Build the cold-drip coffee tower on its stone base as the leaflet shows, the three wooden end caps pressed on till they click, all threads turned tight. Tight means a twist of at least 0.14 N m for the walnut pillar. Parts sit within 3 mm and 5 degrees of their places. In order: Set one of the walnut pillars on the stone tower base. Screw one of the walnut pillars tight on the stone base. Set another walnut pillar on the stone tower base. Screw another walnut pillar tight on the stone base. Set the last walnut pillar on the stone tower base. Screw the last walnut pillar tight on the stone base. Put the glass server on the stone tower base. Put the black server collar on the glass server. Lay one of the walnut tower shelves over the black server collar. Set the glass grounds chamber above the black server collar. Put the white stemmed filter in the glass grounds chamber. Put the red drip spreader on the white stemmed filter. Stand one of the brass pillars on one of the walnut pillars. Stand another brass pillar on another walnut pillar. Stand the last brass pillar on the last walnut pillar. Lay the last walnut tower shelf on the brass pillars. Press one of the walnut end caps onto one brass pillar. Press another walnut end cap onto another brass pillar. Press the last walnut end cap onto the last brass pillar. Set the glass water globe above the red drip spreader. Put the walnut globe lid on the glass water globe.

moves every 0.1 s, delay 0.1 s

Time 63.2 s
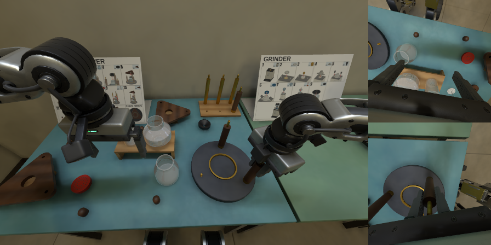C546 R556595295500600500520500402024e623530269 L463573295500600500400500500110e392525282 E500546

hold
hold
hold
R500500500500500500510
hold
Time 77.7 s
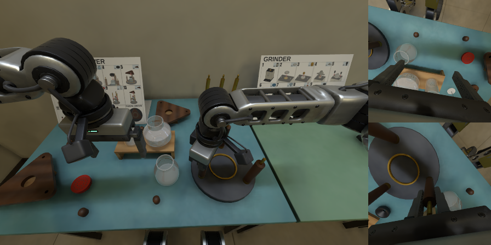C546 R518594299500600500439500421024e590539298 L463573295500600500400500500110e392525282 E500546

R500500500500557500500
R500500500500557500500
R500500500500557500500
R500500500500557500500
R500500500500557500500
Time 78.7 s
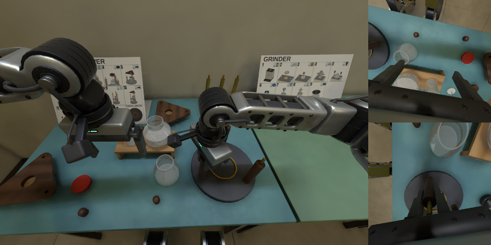C546 R518594299500600500465500594024e590546297 L463573295500600500400500500110e392525282 E500546

R500500500500557500500
R500500500500557500500
R500500500500557500500
R500500500500558500500e499496501
R500500500500558500500
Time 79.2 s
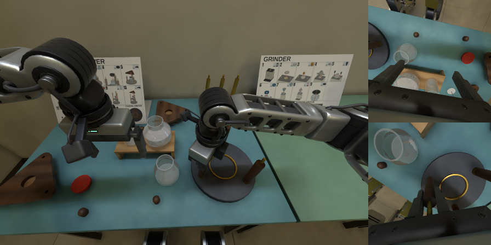C546 R518594299500600500565500576024e589551295 L463573295500600500400500500110e392525282 E500546

R500500500500557500500e500500500
R500500500500557500500
R500500500500557500500e500496501
R500500500500557500500
R500500500500557500500
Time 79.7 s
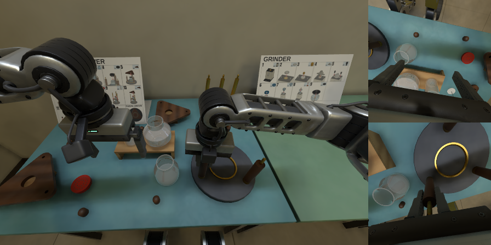C546 R518594299500600500598500480024e590550296 L463573295500600500400500500110e392525282 E500546

R500500500500557500500
R500500500500554500500
R500500500500549500500e497504499
R500500500500535500500
R500500500500516500500
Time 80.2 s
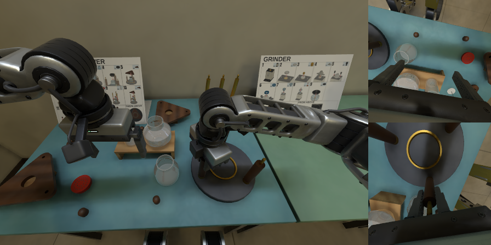C546 R518595299500600500538500408024e589553295 L463573295500600500400500500110e392525282 E500546

R500500500500504500500
hold
hold
R500500500500500500510
hold
hold
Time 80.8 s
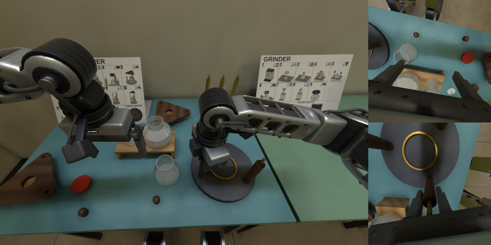C546 R518595299500600500531500405034e589554295 L463573295500600500400500500110e392525282 E500546

hold
R500500500500490500500
R500500500500473500500
R500500500500459500500
R500500500500450500500
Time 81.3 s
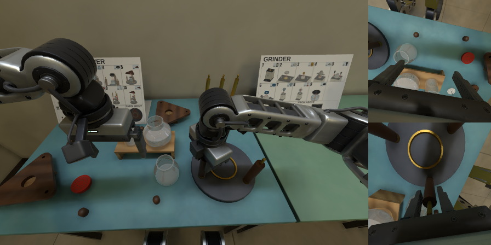C546 R518595299500600500555500416034e589553295 L463573295500600500400500500110e392525282 E500546

R500500500500445500500
R500500500500443500500
R500500500500443500500
R500500500500443500500
R500500500500443500500
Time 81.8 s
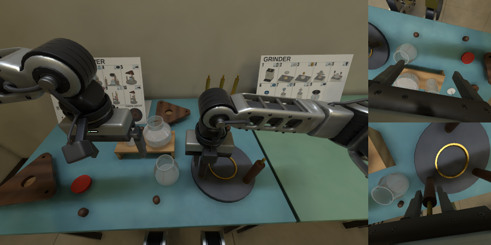C546 R518595299500600500600500504034e590548296 L463573295500600500400500500110e392525282 E500546

R500500500500443500500
R500500500500443500500
R500499500500443500500
R500499500500443500500
R500500500500443500500
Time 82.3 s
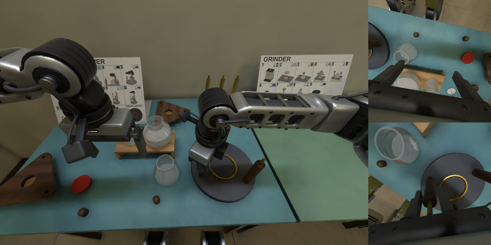C546 R518594299500600500545500589034e590544297 L463573295500600500400500500110e392525282 E500546

R500500500500443500500
R500500500500443500500
R500500500499443500500
R500500500499443500500
R500500500500443500500
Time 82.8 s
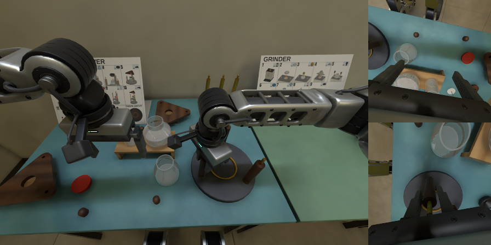C546 R518594299500600500444500583034e590541298 L463573295500600500400500500110e392525282 E500546

R500500500500443500500
R500500500500443500500e501492501
R500500500500443500500
R500500500500443500500
R500500500499443500500
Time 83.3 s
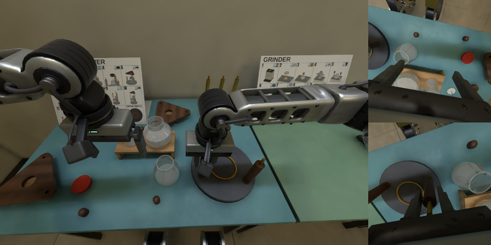C546 R518595299500600500400500491034e590538298 L463574295500600500400500500110e392525282 E500546

R500500500499443500500
R500500500500443500500
R500500500500446500500
R500500500500452500500
R500500501500466500466
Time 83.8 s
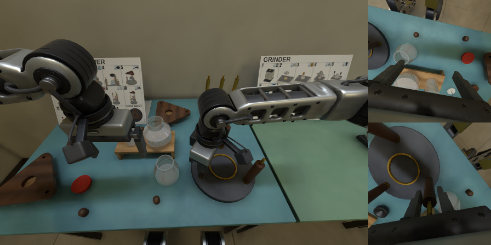C546 R518595299500600500456500410034e590535299 L463574295500600500400500500110e392525282 E500546

R500500500500484500500
hold
hold
R500500500500510500500
R500500500500526500500
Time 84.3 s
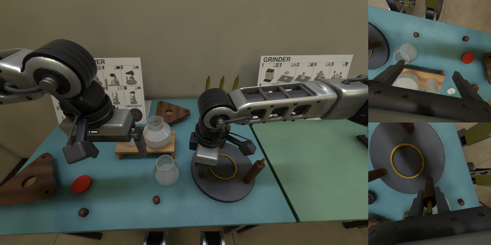C546 R518595299500600500476500403024e590534299 L463574295500600500400500500110e392525282 E500546

R500500500500541500500
R500500500500551500500e500501500
R500500500500556500500
R500500500500557500500
R500500500500557500500
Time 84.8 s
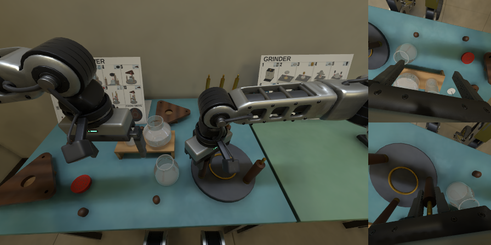C546 R518594299500600500411500454024e590535299 L463573295500600500400500500110e392525282 E500546

R500500500500557500500
R500500500500557500500
R500500500500557500500
R500500500500557500500
R500500500500557500500
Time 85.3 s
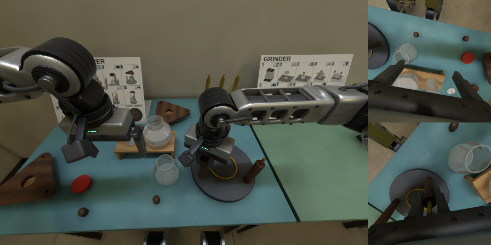C546 R518594299500600500417500556024e590539298 L463573295500600500400500500110e392525282 E500546

R500500500500557500500
R500500500500557500500
R500500500500557500500
R500500500500557500500
R500500500500557500500e500504499
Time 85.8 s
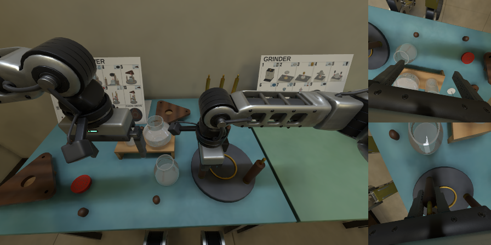C546 R518595299500600500508500600024e590542297 L463573295500600500400500500110e392525282 E500546

R500500500500557500500
R500500500500557500500
R500500500500557500500
R500500500500557500500
R500500500500557500500
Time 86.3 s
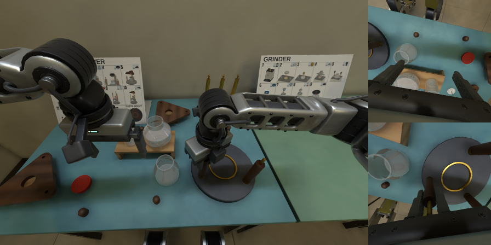C546 R518595299500600500591500541024e590546296 L463573295500600500400500500110e392525282 E500546

R500500500500557500500
R500500500500557500500
R500500500500557500500
R500500500500557500500e500507498
R500500500500554500500
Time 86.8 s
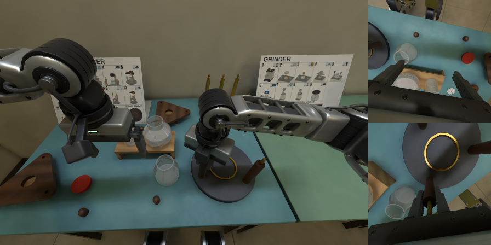C546 R518595299500600500581500441024e589551295 L463573295500600500400500500110e392525282 E500546

R500500500500549500500
R500500500500535500500
R500500500500516500500
hold
hold
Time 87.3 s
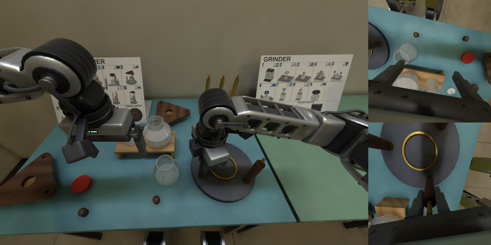C546 R518595299500600500531500405024e589554294 L463573295500600500400500500110e392525282 E500546

R500500500500500500510
hold
hold
hold
R500500500500497500500
R500500500500482500500
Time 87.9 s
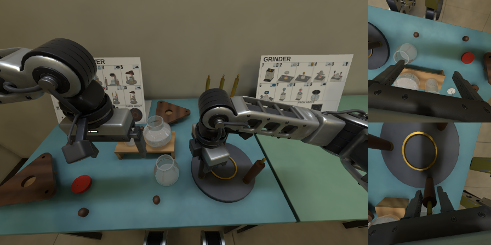C546 R518595299500600500531500405034e589554294 L463573295500600500400500500110e392525282 E500546

R500500500500465500500
R500500500500453500500
R500500500500447500500
R500500500500444500500
R500500500500443500500
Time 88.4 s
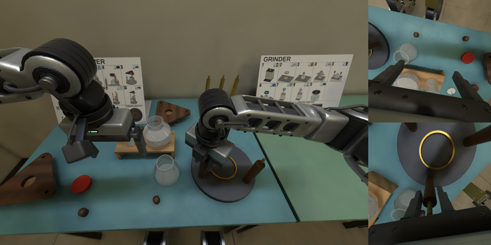C546 R518595299500600500583500444034e589551295 L463573295500600500400500500110e392525282 E500546

R500499500500443500500
R500500500499443500500
R500500500499443500500
R500500500500443500500
R500500500500443501500
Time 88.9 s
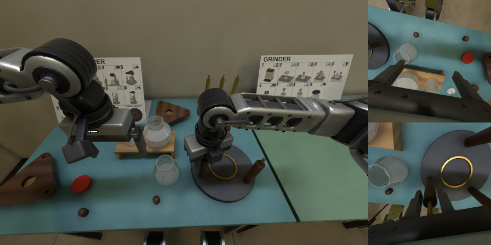C546 R518595299500600500589500545034e590547297 L463573295500600500400500500110e392525282 E500546

R500500500500443501500
R500500500500443500500e502490502
R500500500500443500500
R500500500500443500500
R500500500500443500500
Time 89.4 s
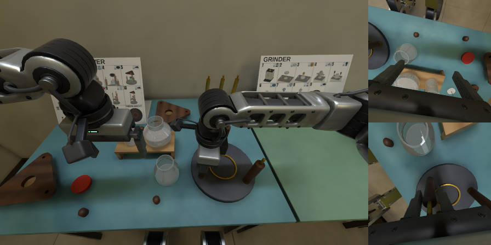C546 R518595299500600500504500600034e590542297 L463574295500600500400500500110e392525282 E500546

R500500500500443500500
R500500500500443500500
R500500500500443500500
R500500500500443500500
R500499500500443500500
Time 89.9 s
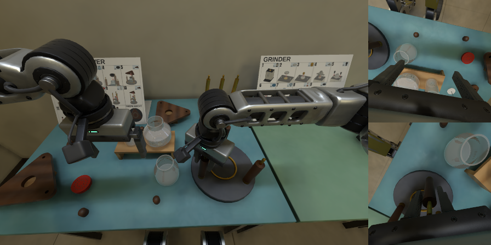C546 R518595299500600500415500552034e590539298 L463574295500600500400500500110e392525282 E500546

R500500500500443500500
R500500500500443500500
R500500500500443500500
R500500500500443500500
R500500500500444500500
